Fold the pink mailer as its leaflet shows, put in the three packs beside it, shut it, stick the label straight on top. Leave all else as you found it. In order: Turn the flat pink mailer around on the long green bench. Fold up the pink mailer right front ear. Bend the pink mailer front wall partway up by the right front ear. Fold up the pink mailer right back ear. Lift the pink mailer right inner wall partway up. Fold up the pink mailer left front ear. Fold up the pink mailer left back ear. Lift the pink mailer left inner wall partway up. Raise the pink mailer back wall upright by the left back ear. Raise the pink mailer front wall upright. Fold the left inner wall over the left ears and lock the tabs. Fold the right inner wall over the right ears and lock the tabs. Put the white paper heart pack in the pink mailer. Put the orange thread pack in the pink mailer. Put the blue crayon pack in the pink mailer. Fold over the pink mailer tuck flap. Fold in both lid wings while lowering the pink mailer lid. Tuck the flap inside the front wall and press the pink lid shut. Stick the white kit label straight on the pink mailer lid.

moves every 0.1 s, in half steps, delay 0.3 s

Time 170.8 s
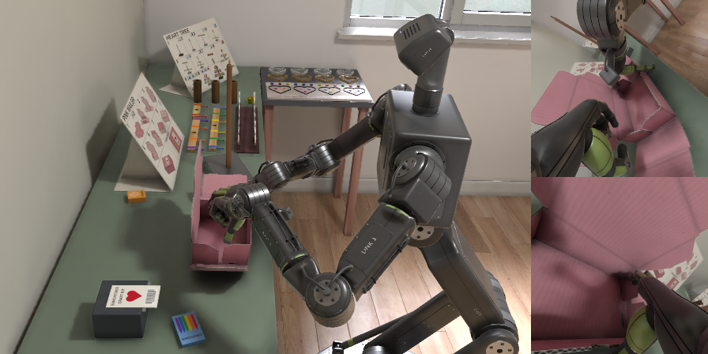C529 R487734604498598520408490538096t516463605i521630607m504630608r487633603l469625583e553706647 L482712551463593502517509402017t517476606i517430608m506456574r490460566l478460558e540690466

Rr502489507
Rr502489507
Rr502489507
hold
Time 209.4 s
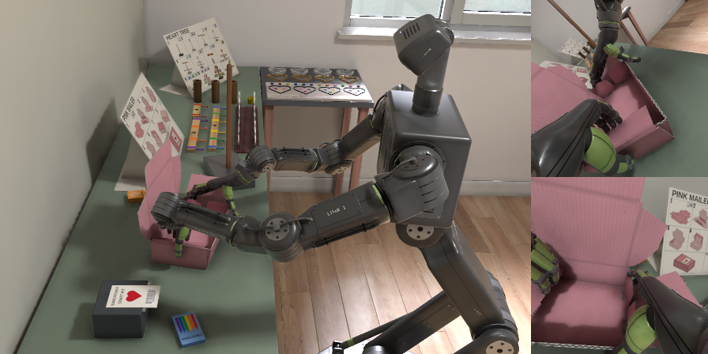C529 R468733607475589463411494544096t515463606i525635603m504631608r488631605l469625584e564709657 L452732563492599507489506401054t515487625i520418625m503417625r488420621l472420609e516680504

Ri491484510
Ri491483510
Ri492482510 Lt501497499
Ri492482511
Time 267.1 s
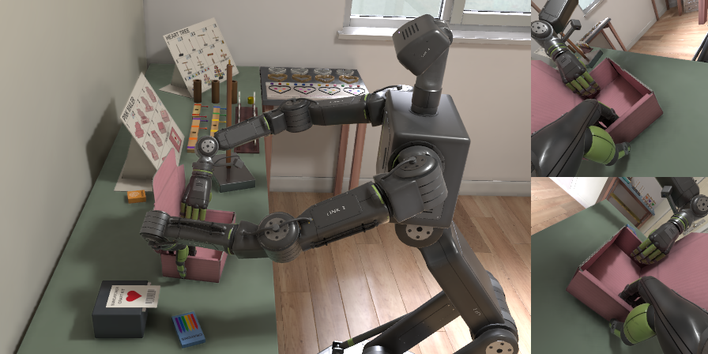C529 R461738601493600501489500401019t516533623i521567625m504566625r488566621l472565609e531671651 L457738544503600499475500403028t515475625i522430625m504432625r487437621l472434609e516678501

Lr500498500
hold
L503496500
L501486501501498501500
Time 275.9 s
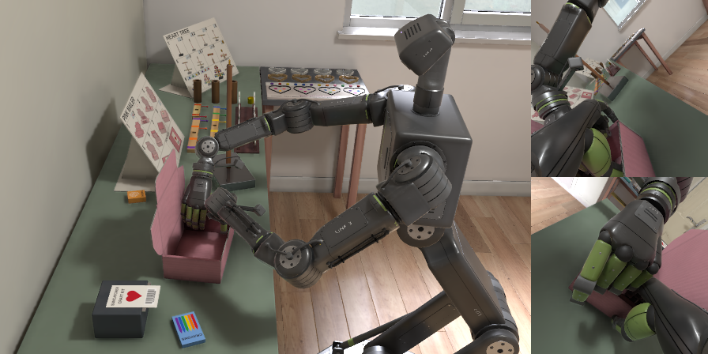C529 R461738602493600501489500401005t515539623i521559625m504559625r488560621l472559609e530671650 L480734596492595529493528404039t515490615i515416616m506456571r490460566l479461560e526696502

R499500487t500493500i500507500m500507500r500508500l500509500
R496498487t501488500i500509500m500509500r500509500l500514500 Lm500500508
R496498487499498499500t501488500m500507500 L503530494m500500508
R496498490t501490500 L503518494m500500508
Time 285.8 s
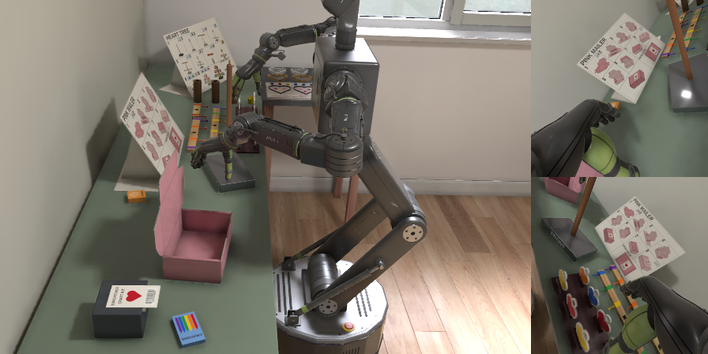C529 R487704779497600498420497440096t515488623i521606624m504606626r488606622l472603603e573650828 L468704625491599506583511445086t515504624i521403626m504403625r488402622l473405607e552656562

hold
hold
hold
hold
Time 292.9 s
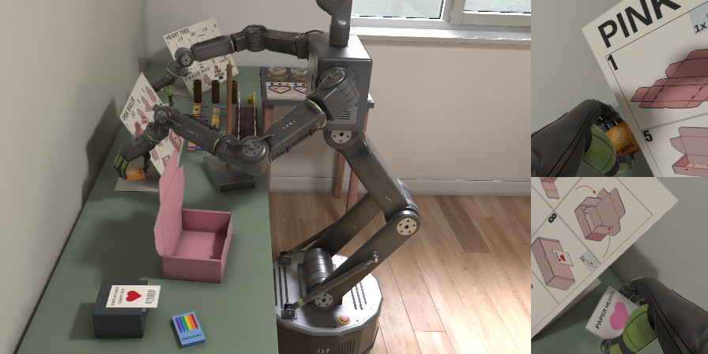C529 R402716776498600499405498470080t515501624i521595625m504596625r487595621l472591608e497654806 L405716642494599513596503528050t516487624i521421625m504422625r488422622l472424609e498681606

hold
hold
hold
L504498499
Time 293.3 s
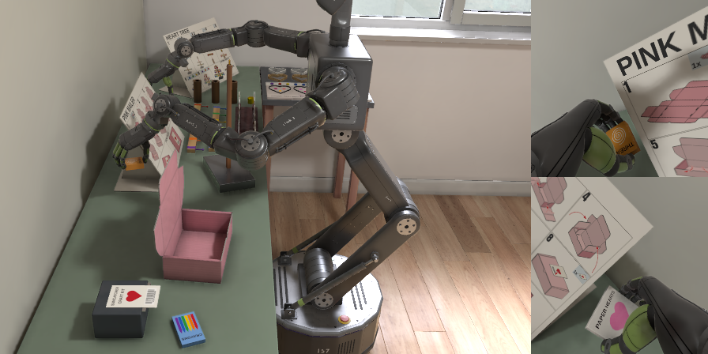C529 R402711776498600499405498470080t515501624i521595625m504596625r487595621l472591608e497652807 L404711642494599513596502528050t516487624i521421625m504422625r488422622l472424609e497680606

R504498499
L504498499
hold
Lt501486498
hold
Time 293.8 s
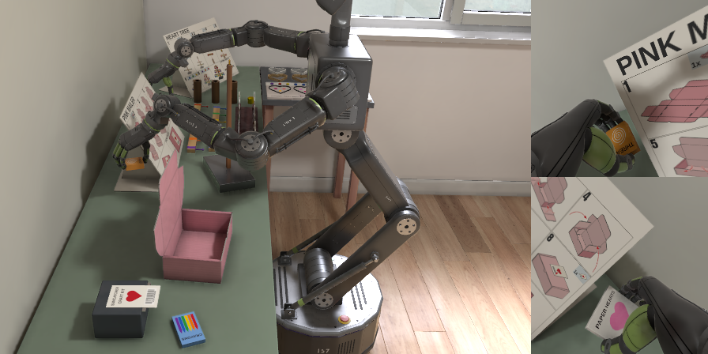C529 R402712776498600499405498470080t515501624i521595625m504596625r487595621l472591608e497652807 L405711642494599513596502528050t516487624i521421625m504422625r488422622l472424609e498680606

R504496499 L506496497500502500500
R521488499500498500500 L523494495500508500500
R541476503500494500500 L543494490499514501500
R562464508501492501500e541476544 L567490484497524503500
R578456507500492500500 L583488480496530504500
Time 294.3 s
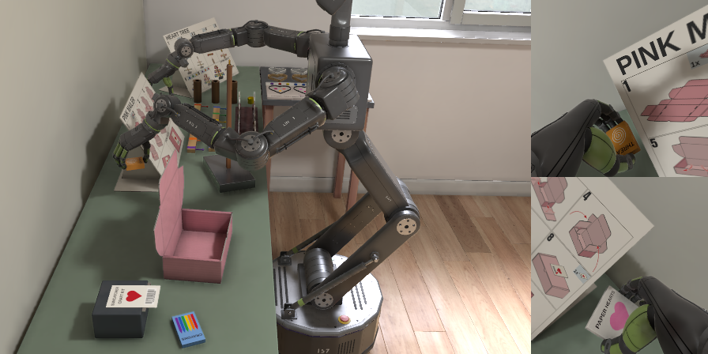C529 R403711776498600499405498470080t515501624i521595625m504596625r487595621l472591608e498652808 L406711642494599513596502527050t517487624i521421625m504422625r488422622l472424609e499680604

R582454506500492500500 L588488478496532504500
R582454506500490500500 L587490479496532504500
R580456507500490500500 L587490479496532501500e570480437
R580458507499490499500 L587490479496534501500e571470439
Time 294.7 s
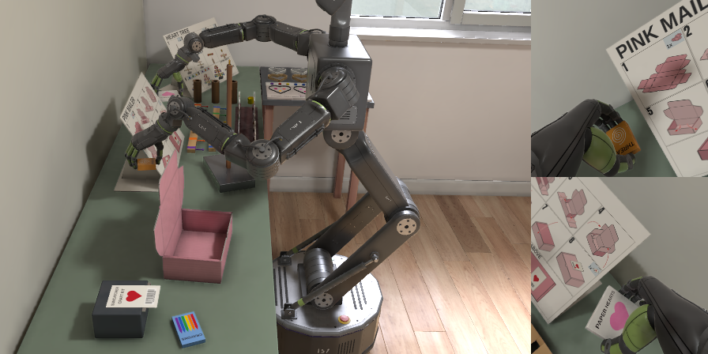C529 R416704777498600499407498464080t515501624i521595625m504596625r487595621l472591608e510647819 L420709638494599511599505509050t517487624i521421625m504422625r488422622l472424609e511681591

R585464509499490499500 L587490479496534504500t499486499r500502500
R587472509500490497500 L588490480496532504500
R590484509500490500500 L588488480497532503500
R590496509500488500500t499515501i500492501m500496501r500497500 L588490480496532501500
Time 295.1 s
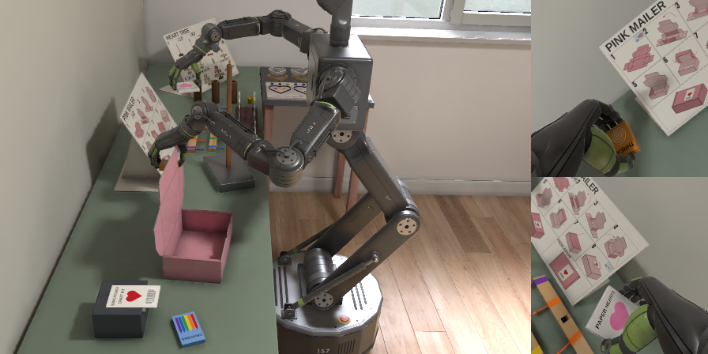C529 R434695778497600499409497458080t515501624i521595625m504596625r487595621l472591608e525646827 L439707633494599509598508484050t517487624i521421625m504422625r488422622l472424609e527676578

R590508509499488499500 L587488479496532501500
R587518509499490499500 L584490482496532501500
R587524509500492500500 L568492485497526503500
R586526507501490499500 L550492489499518501500
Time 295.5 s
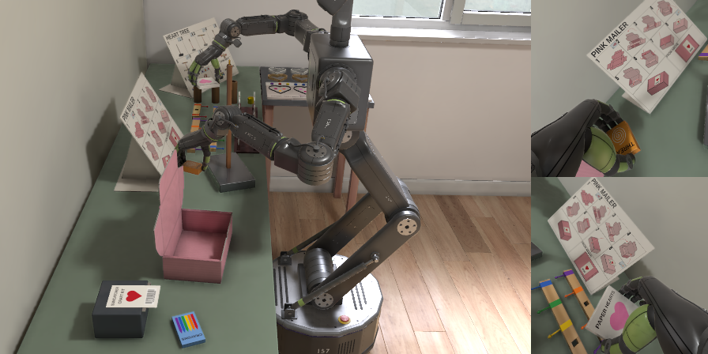C529 R453693780497600499413497451080t515501624i521595625m504596625r487595621l472591608e542648832 L457705629493600507592509461050t516487625i521421625m504422625r487422622l472424609e545664568

R585526509500490497500 L526494492500510500500
R582524508499490499500e584510496 L507498496
R568520505499492499500e572512493
R548514504500494500500
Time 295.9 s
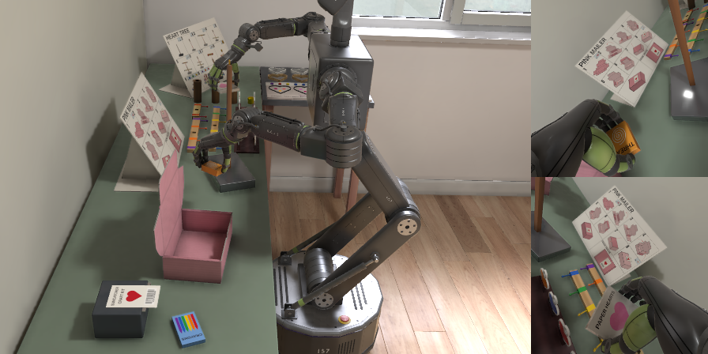C529 R472699781497600499417497444080t515501625i521595625m504596626r487595621l472591608e559649834 L471703626492600506584510446050t516487625i521421625m504422625r487422622l472424609e555652565

R524506502
L500502500
hold
hold
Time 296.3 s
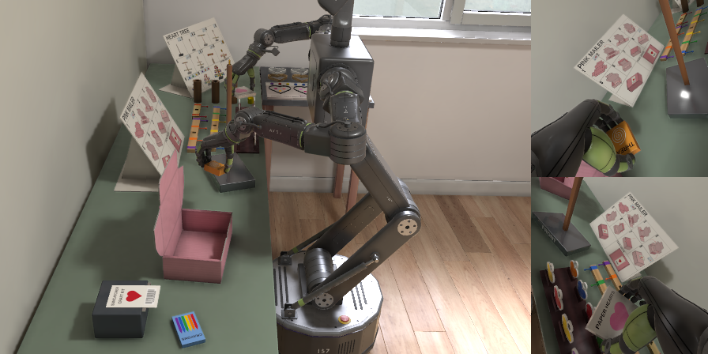C529 R485703783497600499420497440080t515501625i521595625m504596626r487595621l472591608e571651832 L471703626492600506583510446050t516487625i521421625m504422625r487422622l472424609e555652565

hold
hold
R499500501
L497500500
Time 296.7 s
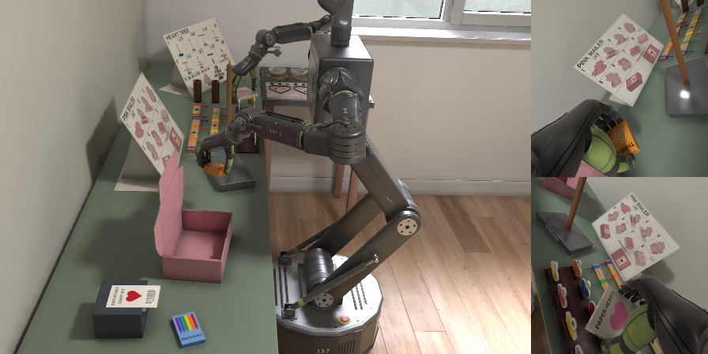C529 R485703783497600499420497440080t515501625i521595625m504596626r487595621l472591608e571651832 L471703626492600506583510446050t516487625i521421625m504422625r487422622l472424609e555652565

R499500501
hold
hold
hold
B500502500
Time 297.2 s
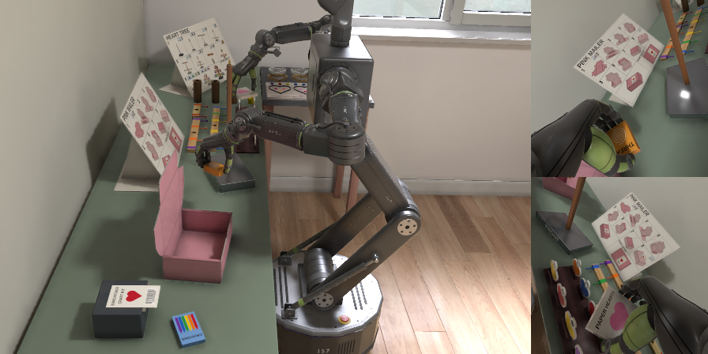C529 R485703783498600499420497440080t515501625i521595625m504596626r487595621l472591608e571651832 L470704626492600506583510446050t516487625i521421625m504422625r487422622l472424609e555652565

B499507500
B497514499
B495522499
B494530499
B492537499
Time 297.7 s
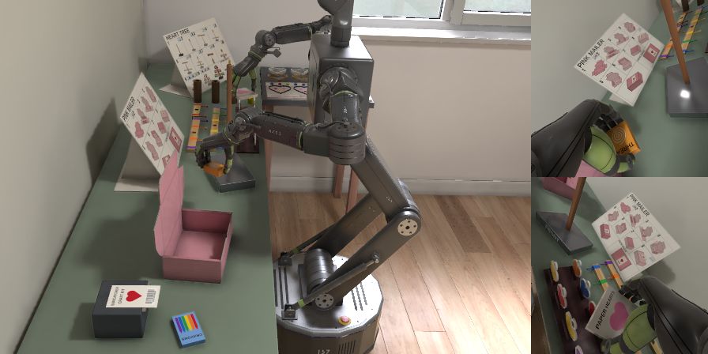C529 R485704781498600498420497440080t515501625i521595625m504596626r487595621l472591608e572651829 L471703624492600506583510445050t516487625i521421625m504422625r487422622l472424609e556652563

R502496496 B491543499
B490548498
Lt498486498m501505499 B489553498
B488558498
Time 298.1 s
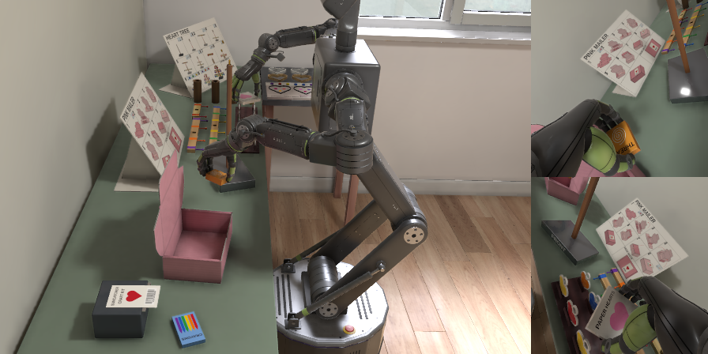C529 R489703765498600499420497441080t515501625i521595625m504596626r487595621l472591608e576651814 L474704608492600506583510445050t516487625i521421625m504422625r487422622l472424609e559652547

B487562498
B487565498
B486566498
B486567497
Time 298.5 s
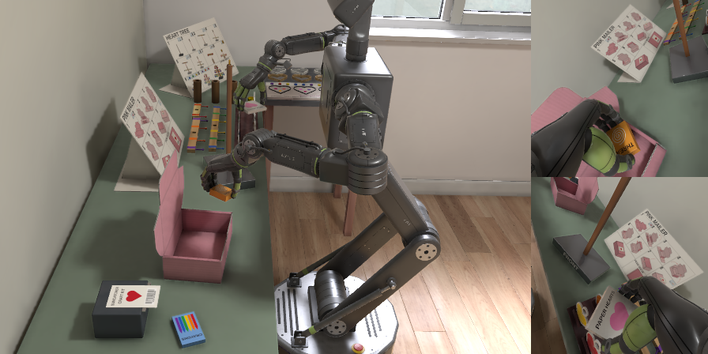C529 R495703742498600498419497441080t515501625i521595625m504596626r487595621l472591608e582651790 L480703585492600506583510445051t515487624i521421625m505422625r487422622l472424609e564652523

Rt501515500r500496501 B486568497
Lt501486498i499506499 B486568498
B486566498
Rt500515500r500498500 B487563498
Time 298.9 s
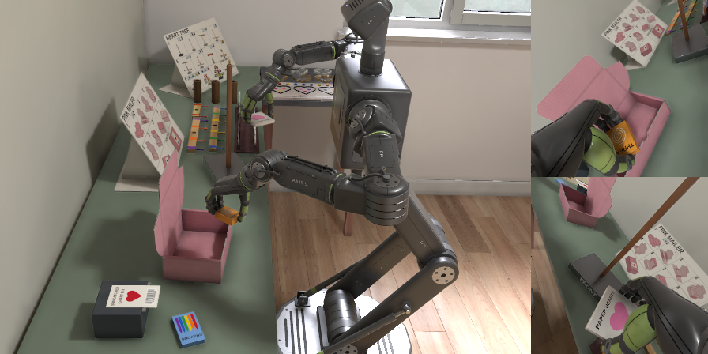C529 R504703709497600499419497442080t515501624i521595625m504596626r487595622l472591608e590651760 L486703552492600506582510444051t515487624i521421625m505422625r487422622l472424609e569652494

B488560498
B488557498
L500498503 B489552498
B490546498
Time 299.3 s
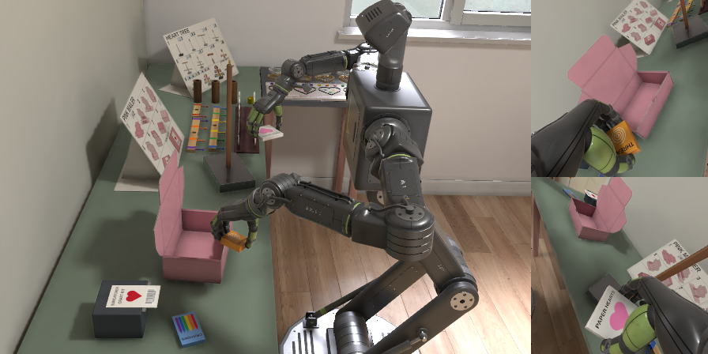C529 R510703682497600499418497442080t516501624i521595625m504596626r487595622l472591608e597651733 L492704525492599506582510444050t516487624i521421625m505422625r487422622l472424609e574652466

B492541499
B493535499
B495527499
B496519499
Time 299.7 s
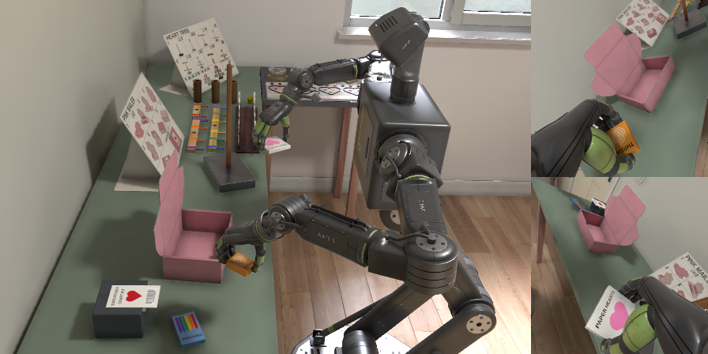C529 R515703663497600499418497443080t516501624i521595625m504596626r487595622l472591608e602651712 L496704506492599506582510443050t516487624i521421625m505422625r487422622l472424609e578652446

Rt498515500i500491501r500497501 B497512499
hold
hold
Rr500498500
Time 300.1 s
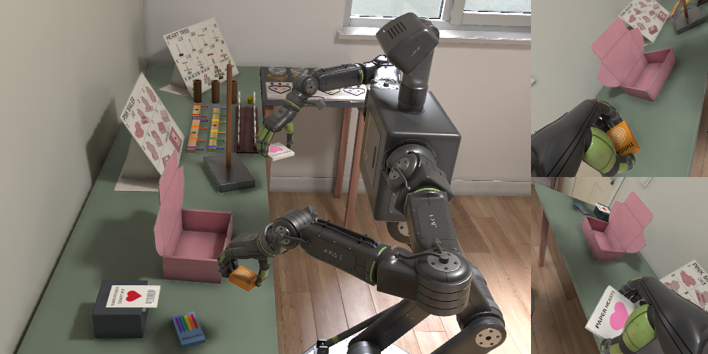C529 R516703656497600499418497443080t516501624i521595625m504596626r487595622l472591608e604651703 L497704499492599506582510443050t516487624i521421625m505422625r487422622l472424609e580652437

hold
hold
hold
hold
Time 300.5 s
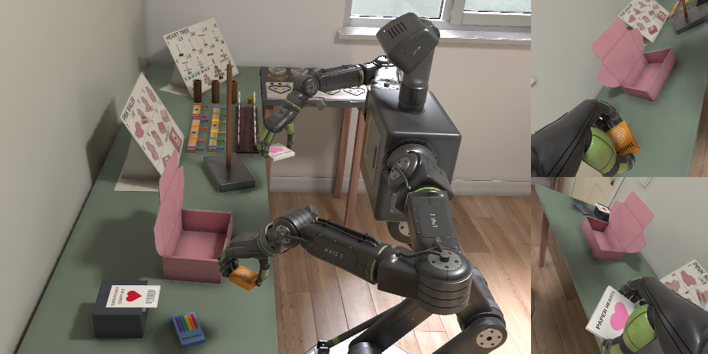C529 R516703657497600499418497443080t514501624i521595625m504596626r487596622l472591608e604651703 L497703500492600506582510443050t516487624i521421625m505422625r487422622l472424609e580652437

Rt501515501
hold
hold
R487500480500492500500
R473502457500484500500
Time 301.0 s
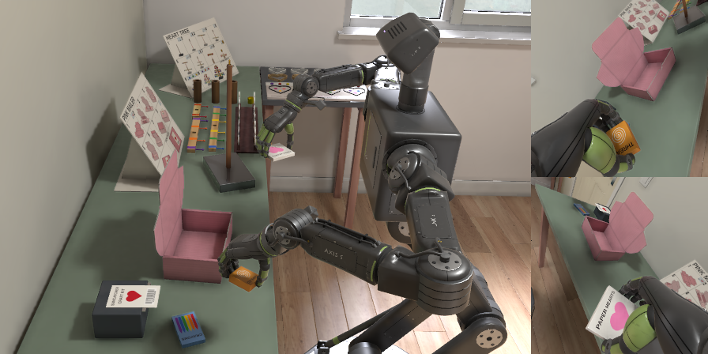C529 R516703656497600499418497443080t515501624i521595625m504596626r487596622l472591608e604651703 L497703500492600506582510443050t516487624i521421625m505422625r487422622l472424609e580652437

R458506435500478500500
R448508420500472500500
R442508415500470500500
R442506412500470500500
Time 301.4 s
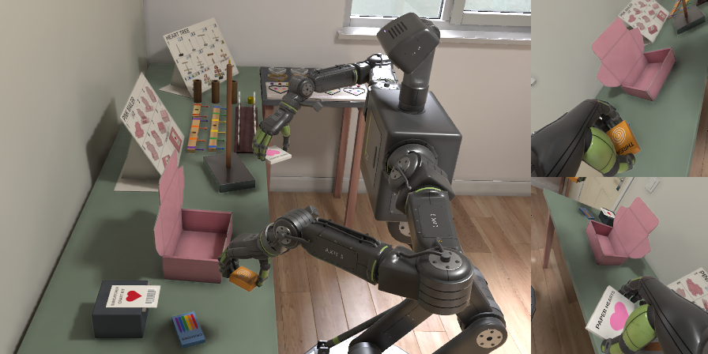C529 R511704648498600498424497435080t515501624i521595625m504596626r487596622l472591608e593650704 L497703500492600506582510443050t516487624i521421625m505422625r487422622l472424609e580652437

R445506412500468500500
R446506413500468500500e382494465
R445506415499470501500e388494457
R445506415499470501500e391500448
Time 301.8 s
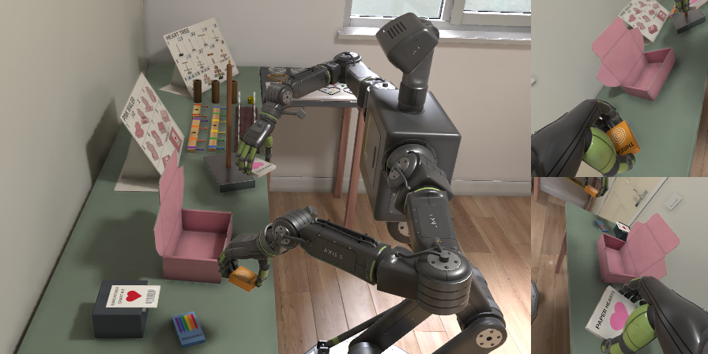C529 R497706627499600498444498417080t515501624i521595625m504596626r487596622l472591608e565649702 L497704500492600506582510443050t516487624i521421625m505422625r487422622l472424609e580652437

R445506415500470500500e399506439
R445504415500470503500e406506432
R446506413500468503500
R448508415500470500500
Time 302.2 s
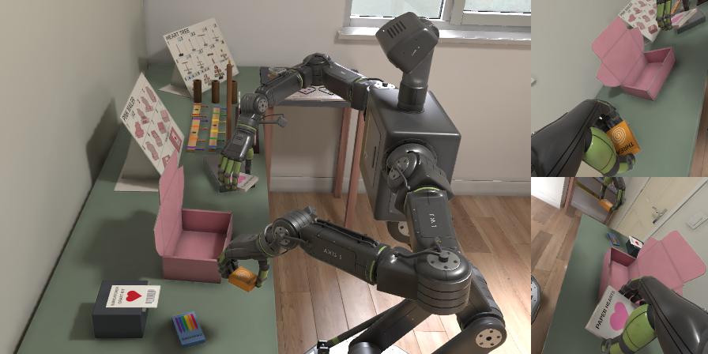C529 R485708611500600498461498408080t515501625i521595625m504596626r487596622l472591608e542649690 L497704500493600506582510443050t516487624i521421625m505422625r487422622l472424609e580652437

R446512416500472500500
R448520418499474501500
R456540426499482501500
R465560439499490501500e464536424
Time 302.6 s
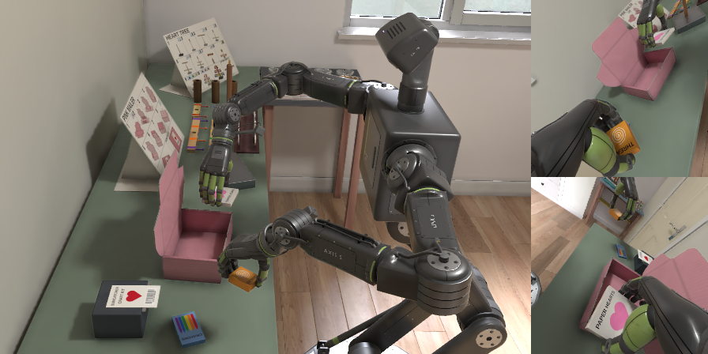C529 R473710592500600499483499401080t515501625i521595625m504596626r487596622l472591608e523653672 L497704499492600506582510443050t516487624i521421625m505422625r487422622l472424609e580652437

R483570467e482536451
R496570493e495536477
R501566504
R501562504 Lt500486499i501506500m499505499
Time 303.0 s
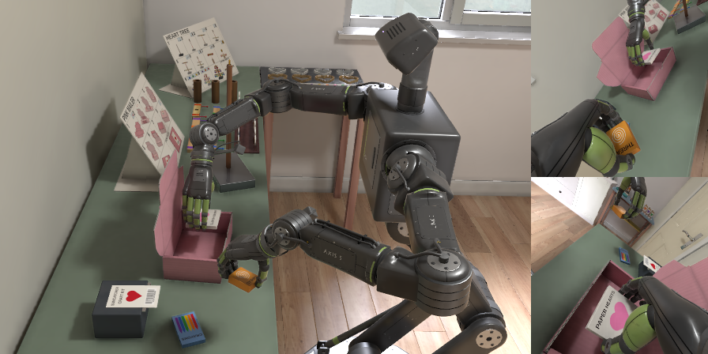C529 R465722579501600498493498400080t515501625i521595625m504596626r487596622l472591608e515660656 L497704499493600506582510443050t516487624i521421625m505422625r487422622l472424609e580652437

R501554501
R503544500
R503528500t502515500
R503516503t501511501i500494501m500497500
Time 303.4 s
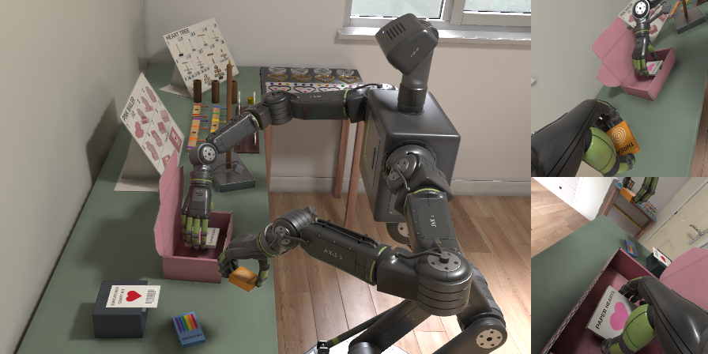C529 R465736579500600498493498400080t515501625i521595625m504596626r487596622l472591608e516668654 L497704499492600506582510443051t516487624i521421626m504422625r487422622l472424609e580652437

Rt500504500i500498500m500499500r500499500
R500500503t499499500i500501500m500501500r500501500l500501500
Rt499497500i500503500m500503500r500504500l500503499
R501498501t499495500i500505500m500505500r500505500l500505498
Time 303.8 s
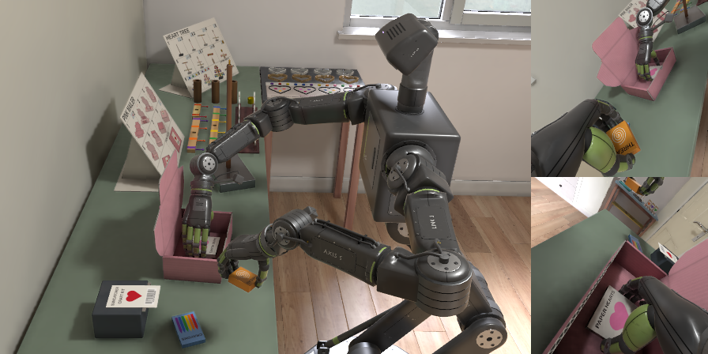C529 R465741579500600498493498400080t516501624i521595625m504596626r487596622l472591608e516671653 L497704499492600506582510443051t516487625i522421626m504422625r487422622l472424609e580652437

Rt499492500m500508500r500507500l500509496
Rt500491499i500504500m500505500r500504500l500508496
Rt500494499i500502500m500502500
Rt500499499
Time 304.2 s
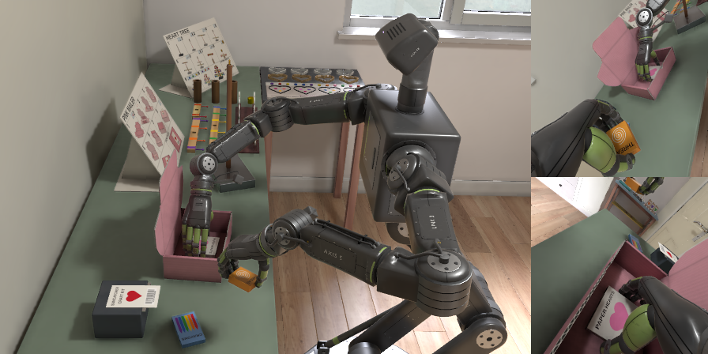C529 R465741579500600498493498400091t515495624i521601625m504601626r487601622l472596606e516671653 L497704499492600506582510443051t516487625i522421626m504422625r487422622l472424609e580652437

Rt500501500
hold
hold
hold
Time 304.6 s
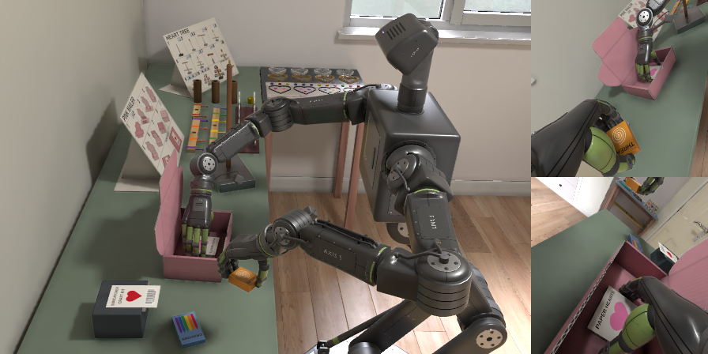C529 R465741579500600498493498400096t515491624i521603625m504603626r487603622l473601604e516671653 L497704499492600506582510443051t516487625i522421626m504422625r487422622l472424609e580652437

hold
hold
hold
R503498503
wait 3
R503456503 L488500522501494499500
R503414503e494450517 L474502546503488497500
R500396503e494440517 L461504569503480497500
R501406504e498450515 L450506585502476496500
R508434517500508500500e507460531 L445508593503474494500
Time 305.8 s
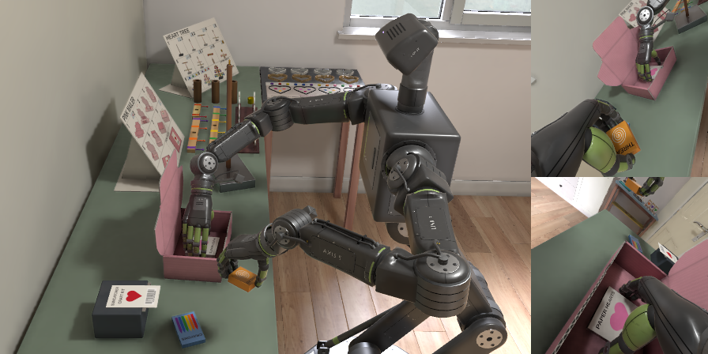C529 R465735580499600498493498400096t515491624i521603625m504603626r487603622l473601604e516666655 L495704502493600507583510445051t516487625i522421626m504422625r487422622l472424609e575659438

R516462534497516500500 L445506593504474496500
R522470553497524500500 L449506594504474496500
R525462565497530503500 L449504594504474496500
R529460569497534503500 L447506593504474496500m501505498r499502500
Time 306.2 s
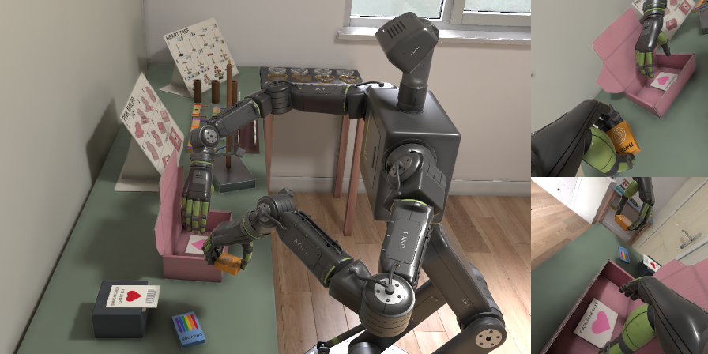C529 R466718582499600498489498401096t515491624i521603625m504603626r487603622l473601604e517657662 L484706520496600509592507461051t516487625i522421626m504422625r487422622l472424609e552679451

R529462569496534501500 L449508592504476496500
R529466569496534501500e557472567 L450512590504476496500
R529470569496532501500e562470560 L450520587503478497500
R529474569496532501500e566480556 L458542581503484500500e471510554
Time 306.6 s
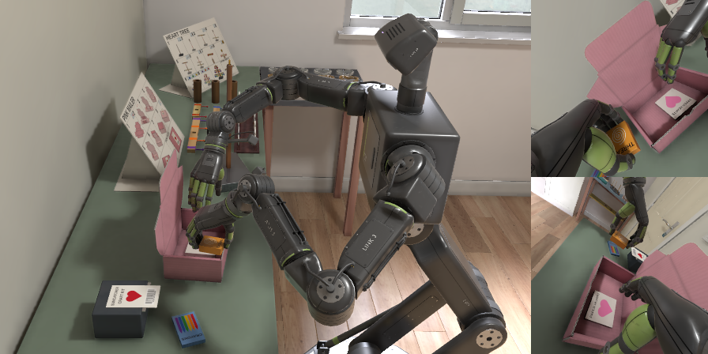C529 R471710595497600496466495406096t515491624i521603625m504603626r487603622l473601604e528651679 L473708540498599512598504480051t516487625i522421626m504422625r487422622l472424609e534688471

R530482570496534501500 L469564567501492499500e484524565
R530484570497534503500 L482568536
R532490572497532503500 L497574511
R532492572497532503500 L502570496501500501500
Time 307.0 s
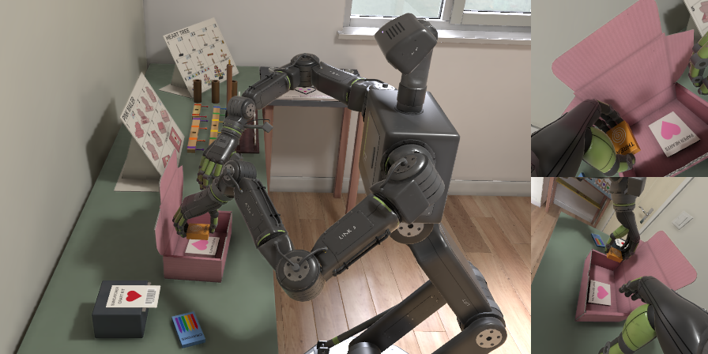C529 R477705610494600493444491417096t515491624i521603625m504603626r487603622l473601604e543646691 L463715559498599514600502493051t516487625i522421626m504422625r486422622l472424609e525691488

R532496569497532500500 L503566494
R525498556497526500500 L502556496t499486498i499507499r501503499
R517498542499520501500t500508501i500494500m500495499r501495500l500495503 L501544499
R508498520t500515501i500487501m500489500r501489500l500490505 L501530499
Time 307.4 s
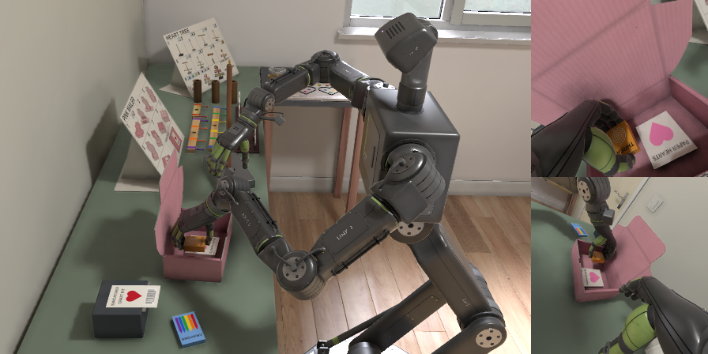C529 R484703626490599492426487434096t515491624i521603625m504603626r487603622l473601604e561648700 L461731562499599514600502494051t516487625i522421626m504421625r486422622l472424609e529698491

R504498504i500488500m500489500r500489500 L500516497t500489499i500505499m500504499r500502500
Rt500511500i500489500m500488500r500489500l500490503 L501506499t500496500i500501500m500501500r500501500
Rt500511500i500490500m500488500r500489500l500488501 Lt500501500i500499500m500499500r500499500l500499500
Rt500513500i500489500m500488500r500489500l499490500 Lt500503500i500497500m500497500r500497500l500496500
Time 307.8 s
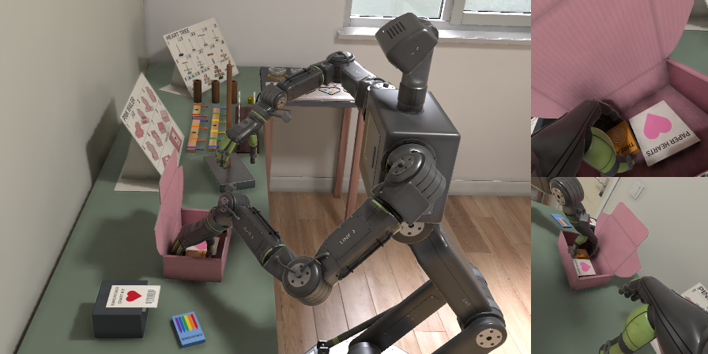C529 R487703634488599492419486443079t515501625i521593626m504596625r488595622l473594607e567648702 L461740562499599514600502494050t516487624i521421625m504422624r487423621l472424609e531700491

Rt500511500i500489500m500488500r500489500 Lt500505500i500495500m500495500r500494500l500494500
Rt500510500i500489500m500488500r500488500l499493499 Lt499505500i500493500m500493500r500491500l501492501
Rt500499500i500499500m500499500r500493500l500496500 Lt499503500i500496500m500495501r500494500
Rt500504499i500496499m500498499r500493499l500494500 Ll500494500
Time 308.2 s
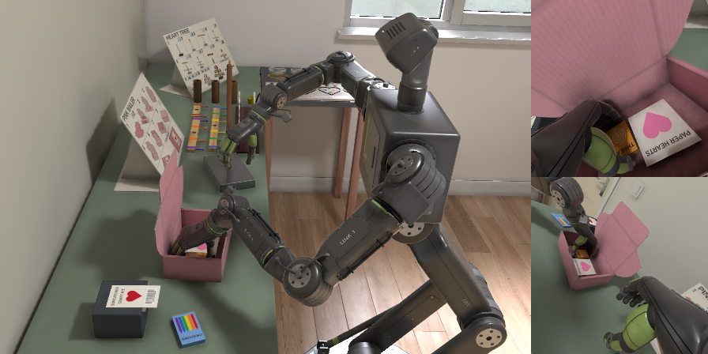C529 R487703634488599492419486443048t515516625i521578626m504580626r488580622l473579610e567648702 L461740562499599514600502494057t516490625i521418625m504419625r487420622l472420609e531701492

Rt500503500i500496500m500495500l500497500 Lt500499500
Rm500495500r500497500 Lt500499500
Rt500503500i500497500m500495500 Lr501500500
Rt500505499i500497499m500499499
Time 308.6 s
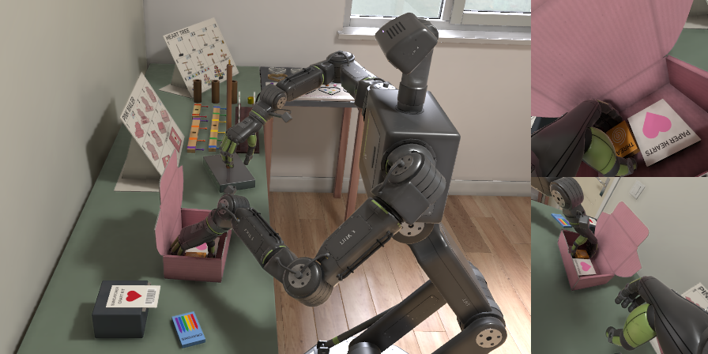C529 R487703634488599492419486443040t515520624i521574625m504575625r488572622l472573609e567648702 L461740562499599514600502494064t515493625i521414625m504414625r487414622l473413610e531701492

Rt500502500i500499500m500499500
hold
Ri500501500
Rt500499500
hold
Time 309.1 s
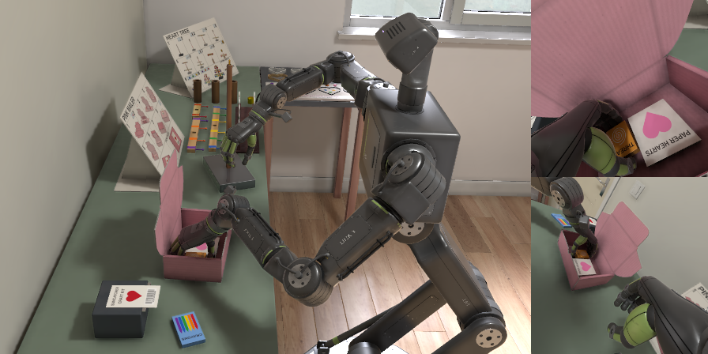C529 R487703634488599492419486443030t515524624i521569625m504570625r488570622l472572609e567648702 L461740562499599514600502494063t515493625i521414625m504414625r488414622l472411609e531701492

hold
hold
R502496496
hold
hold
R503498497
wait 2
L503460497
L503420497e478470494
L501402499e472460493
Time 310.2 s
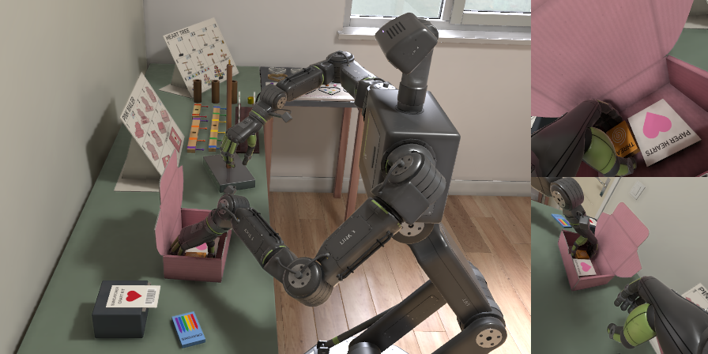C529 R487703634488599492419486443031t515524624i521569625m504570625r488570622l472572609e567648702 L461740562499599514600502494063t515493625i521414625m504414625r488414622l472411609e531701492

L502410496t500506500i500494500m500494500r500493500l500494498e475464496
L504440477500496500500t500509500i500491500m500491500r500491500l500492497
L504470455497490500500
L505480429496484498500l500497499
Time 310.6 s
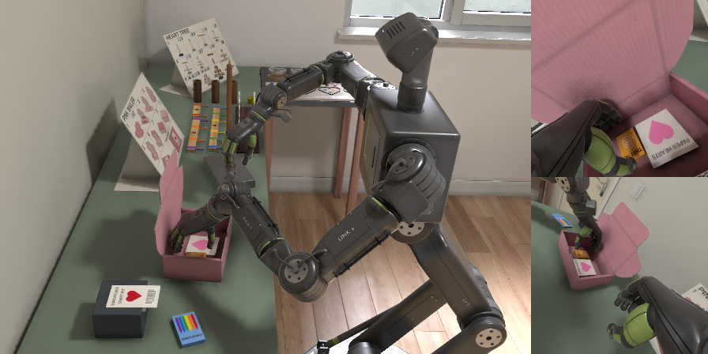C529 R487703634488599492419486443031t515524624i521569625m504570625r488570622l472572609e567648702 L461722562499599514600502494065t515493625i521413625m504413626r488412622l472410609e527694490

L504480414494482500500m500499500
L506480407493480498500
L507484405493478498500
L507490405493478498500e523484448
